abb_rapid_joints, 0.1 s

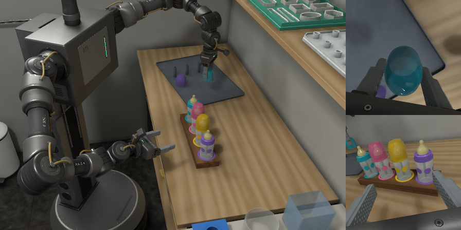R joints 64 56 -112 124 24 -9 -124, 479 -125 966, 54 82 -20, 84 -55 -1, 88. L joints 107 57 -120 99 -73 6 -56, 495 454 951, 1 1 -100, -13 -99 -1, 54. Torso joints 761. Base. Camera 854 -1061 1855, -27 75 -61, 94 35 1
T_ROB_R: MoveAbsJ [63.7,56.4,-111.9,123.8,24.0,-9.2,-124.1], vmax, fine, tool0;
T_ROB_R: g_MoveTo 88.1;
T_ROB_L: MoveAbsJ [106.9,56.8,-119.7,99.0,-73.3,6.1,-56.4], vmax, fine, tool0;
T_ROB_L: g_MoveTo 53.7;
Set_torso [761.4];
Set_base [0.0,0.0,0.0];

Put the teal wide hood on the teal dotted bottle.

T_ROB_L: MoveAbsJ [109.0,52.1,-119.1,104.8,-73.6,7.5,-46.3], vmax, fine, tool0;
T_ROB_L: g_MoveTo 51.5;
